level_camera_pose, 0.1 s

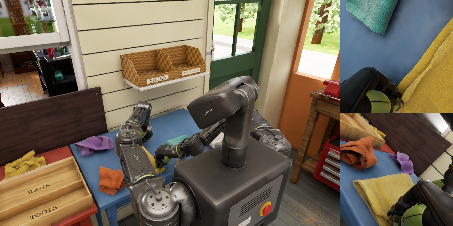R -62 705 827, -30 94 15, -84 -33 43, 0, tips 14 42 125, 21 49 125, 5 50 126, -12 47 122, -28 49 109. L -183 697 1011, -65 76 2, -68 -57 -45, 0, tips 16 -47 124, 20 -61 126, 6 -46 125, -13 -47 122, -28 -49 110. Base. Camera 1536, -1 46 89, 100 2 0
R485676457470594515416467543000t500500500i500500500m500500500r500500500l500500500 L454674503435576502432443455000t500500500i500500500m500500500r500500500l500500500 B500500500

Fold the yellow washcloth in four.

R485677457470594515416467543000t505531484i498482491m500489494l500501500 L455675503434575501433441455000t503471485i500520492m499508495
